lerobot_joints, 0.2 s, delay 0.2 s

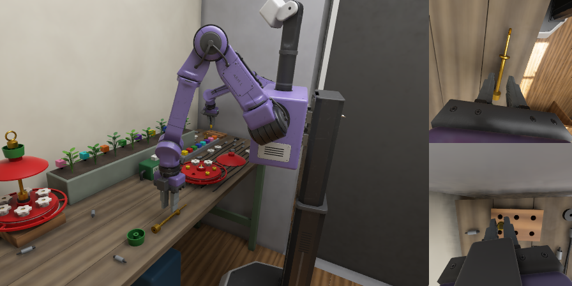R joints 112 54 24 51 -45 -71 101, 527 -667 875, -1 -29 -96, -100 6 -1, 16. L joints 149 10 -14 132 1 -17 69, 355 331 860, 0 0 -100, -98 20 0, 28. Torso joints 742. Base. Camera -5 1071 1381, 26 -91 -33, -95 -30 5
{"right_j1.pos": 112.2, "right_j2.pos": 54.3, "right_j3.pos": 23.7, "right_j4.pos": 51.5, "right_j5.pos": -45.5, "right_j6.pos": -70.9, "right_j7.pos": 100.7, "right_grip.pos": 17, "left_j1.pos": 148.5, "left_j2.pos": 9.7, "left_j3.pos": -13.9, "left_j4.pos": 132.3, "left_j5.pos": 1.1, "left_j6.pos": -17.2, "left_j7.pos": 69.2, "left_grip.pos": 29, "t1.pos": 741.7, "forward.pos": 0.0, "left.pos": 0.0, "turn_left.pos": 0.0}

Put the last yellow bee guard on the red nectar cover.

{"right_j1.pos": 135.5, "right_j2.pos": 62.1, "right_j3.pos": 15.8, "right_j4.pos": 84.9, "right_j5.pos": -64.5, "right_j6.pos": -70.8, "right_j7.pos": 108.5, "right_grip.pos": 0, "left_j1.pos": 148.7, "left_j2.pos": 9.7, "left_j3.pos": -13.9, "left_j4.pos": 132.3, "left_j5.pos": 1.1, "left_j6.pos": -17.2, "left_j7.pos": 69.2, "left_grip.pos": 29, "t1.pos": 741.1, "forward.pos": 0.0, "left.pos": 0.0, "turn_left.pos": 0.0}
